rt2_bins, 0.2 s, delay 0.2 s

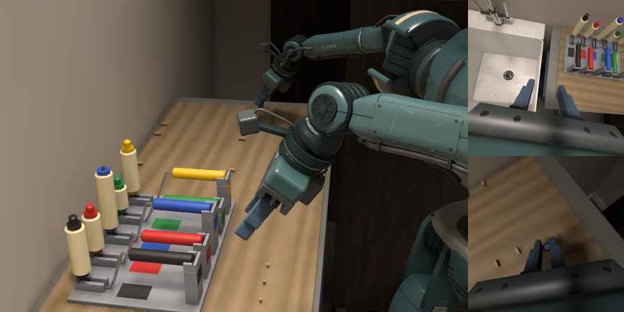R 128 -822 76, 34 -42 -84, -76 -65 1, 15. L 506 84 323, 44 -31 -84, -58 -82 0, 44. Base. Camera 758 752 807, -29 -83 -48, -94 34 -2

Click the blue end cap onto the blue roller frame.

0 155 153 137 128 127 128 254 128 128 128 128 128 128 153 128 128 128
